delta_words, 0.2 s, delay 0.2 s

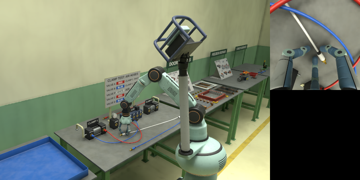R -49 917 1614, 0 100 0, -47 0 -88, 32, tips 0 -24 147, 21 12 146, -21 12 146. Base. Camera 932, 1 32 95, 100 -3 0

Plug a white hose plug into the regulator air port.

R up 2 near 1 tipaway 0 open 1t500499501i500500500m500500500 B500500500
